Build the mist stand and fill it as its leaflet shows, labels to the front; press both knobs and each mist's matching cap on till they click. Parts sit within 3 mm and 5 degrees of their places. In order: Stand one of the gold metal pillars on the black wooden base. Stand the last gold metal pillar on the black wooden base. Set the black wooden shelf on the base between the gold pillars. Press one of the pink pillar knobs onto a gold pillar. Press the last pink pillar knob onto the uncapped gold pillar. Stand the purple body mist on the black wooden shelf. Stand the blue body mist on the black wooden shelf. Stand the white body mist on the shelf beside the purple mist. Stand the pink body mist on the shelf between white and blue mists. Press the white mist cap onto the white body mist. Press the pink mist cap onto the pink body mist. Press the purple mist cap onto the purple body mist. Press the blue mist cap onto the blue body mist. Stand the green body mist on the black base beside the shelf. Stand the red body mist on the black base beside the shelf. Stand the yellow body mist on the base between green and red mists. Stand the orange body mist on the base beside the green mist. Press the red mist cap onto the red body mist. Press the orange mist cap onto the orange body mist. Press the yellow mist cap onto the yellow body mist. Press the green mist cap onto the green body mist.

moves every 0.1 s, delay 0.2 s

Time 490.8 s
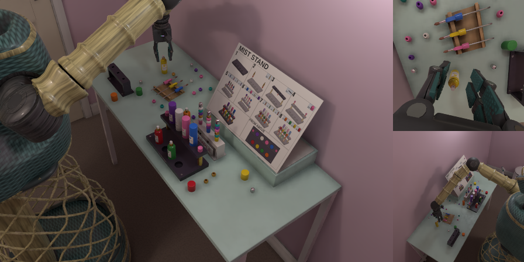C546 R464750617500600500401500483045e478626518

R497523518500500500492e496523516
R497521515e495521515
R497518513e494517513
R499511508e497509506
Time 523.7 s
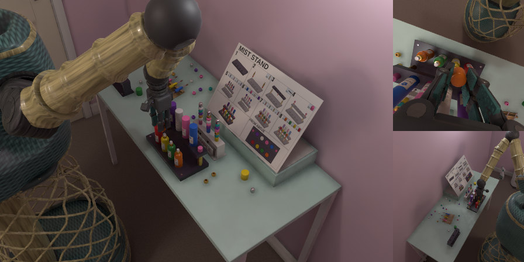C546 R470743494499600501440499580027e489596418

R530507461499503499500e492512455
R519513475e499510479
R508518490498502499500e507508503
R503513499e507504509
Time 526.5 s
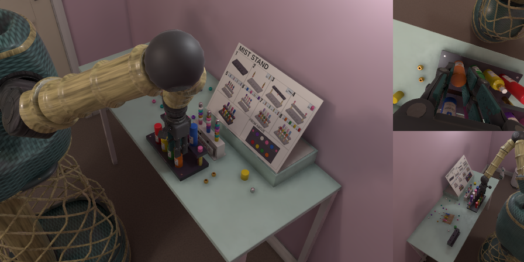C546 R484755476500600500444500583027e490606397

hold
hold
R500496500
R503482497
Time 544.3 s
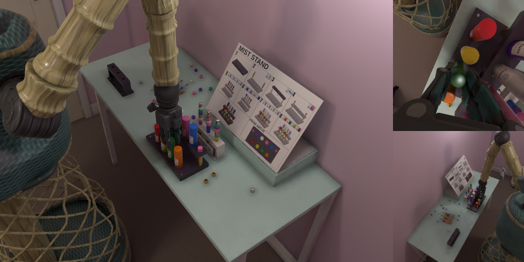C546 R477753486500600500572500570027e469578463

R500506500
R500506500
hold
hold
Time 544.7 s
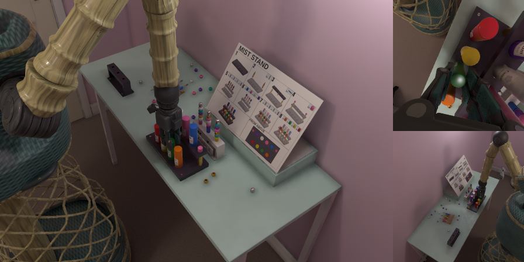C546 R477755486500600500572500570027e469579466

R500500500
hold
hold
hold
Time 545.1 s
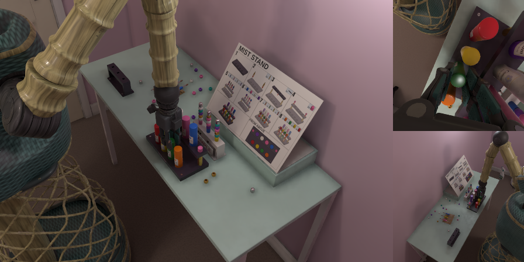C546 R477755486500600500572500570027e469579466

hold
hold
R500501500500500500514
R500501500500500500508
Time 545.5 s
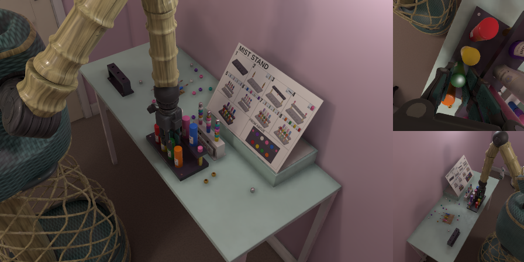C546 R477755486500600500572500570027e469579467

hold
hold
hold
hold
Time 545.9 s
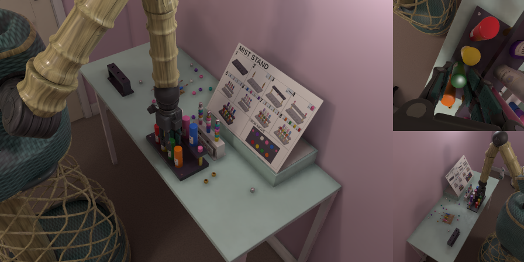C546 R477755486500600500572500570035e469579467

R500491500
R500475500
R499462499500501500509
R499456499e490484422
R500453500500500501515
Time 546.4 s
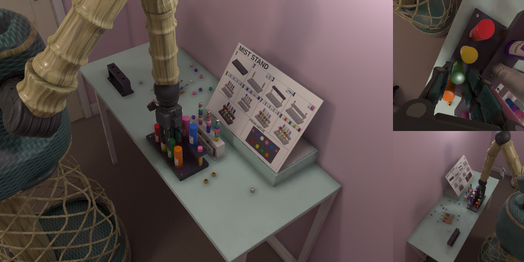C546 R477750486500600500572500570035e468576457

R500452501
R499454501500500500512e478491446
R499457501e479493454
R500467501499500500512e484496467
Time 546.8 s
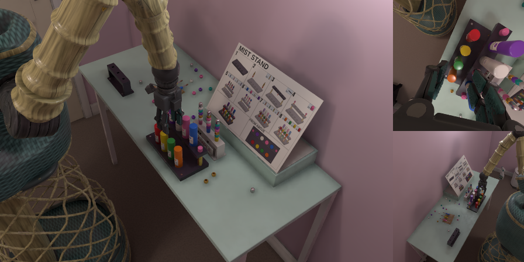C546 R477730486500600501572500570052e461569426

R500485500e493499485
R500502501500500501504e501501501
R500515501e508502514
R500516500e509502516
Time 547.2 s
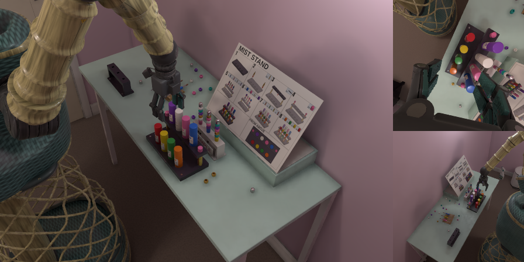C546 R477716486501600500572499570076e454567411

R500508500e505501508
Re501501502
hold
hold
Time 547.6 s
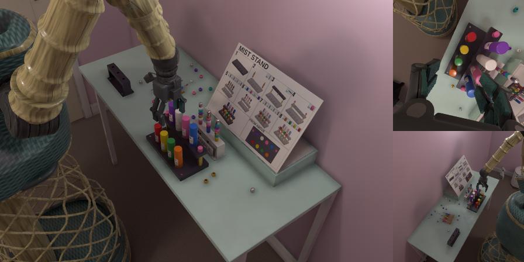C546 R477721486500600500572500570079e456568416

hold
hold
hold
hold
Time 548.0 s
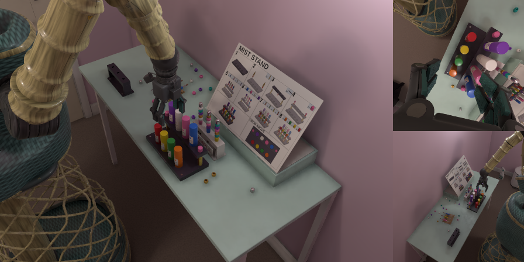C546 R477721486500600500572500570079e456568416

hold
hold
hold
hold
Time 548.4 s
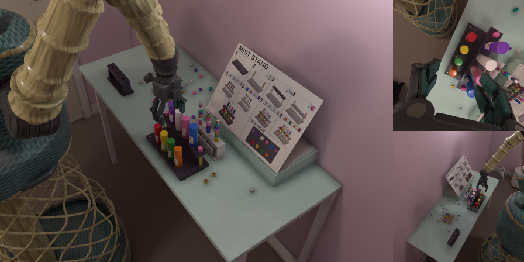C546 R477721486500600500572500570079e456568416

hold
hold
hold
hold
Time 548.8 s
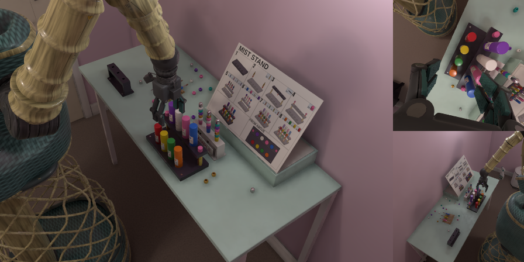C546 R477721486500600500572500570079e456568416

done
